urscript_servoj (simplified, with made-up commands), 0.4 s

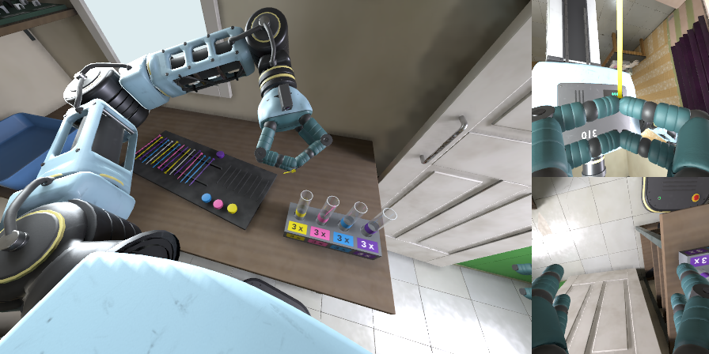R joints 24 125 -18 126 -58 80 110, 327 -385 251, 0 0 -100, 0 100 0, 112, tips 19 -66 131, 19 66 131, -19 66 131, -19 -66 131. L joints 95 49 -78 109 -27 89 9, 296 64 339, -64 -53 -55, 58 -81 12, 0, tips 19 6 109, 19 -7 110, -19 -6 108, -19 5 108. Torso joints 655. Base. Head 26 53. Camera 119 32 566, 53 26 -80, 44 -90 0
right: servoj([0.4165, 2.1854, -0.3077, 2.1961, -1.0135, 1.3913, 1.9202])
right: rq_move(0)
right: set_thumb([0.019, -0.066, 0.131])
right: set_index([0.019, 0.066, 0.131])
right: set_middle([-0.019, 0.066, 0.131])
right: set_ring([-0.019, -0.066, 0.131])
left: servoj([1.6504, 0.8638, -1.3573, 1.9050, -0.4685, 1.5499, 0.1640])
left: rq_move(255)
left: set_thumb([0.019, 0.006, 0.109])
left: set_index([0.019, -0.007, 0.110])
left: set_middle([-0.019, -0.006, 0.108])
left: set_ring([-0.019, 0.005, 0.108])
set_torso([0.655])
set_base([0.000, 0.000, 0.0000])
set_head([0.4543, 0.9328])

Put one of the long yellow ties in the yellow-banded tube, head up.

right: servoj([0.4197, 2.1857, -0.3101, 2.1977, -1.0124, 1.3907, 1.9198])
left: servoj([1.5569, 0.6577, -1.3822, 1.7369, -0.3530, 1.4137, 0.2365])
left: set_thumb([0.019, 0.002, 0.106])
left: set_index([0.019, 0.003, 0.102])
left: set_middle([-0.019, 0.001, 0.103])
left: set_ring([-0.019, -0.002, 0.103])
set_base([0.000, 0.000, -0.0001])
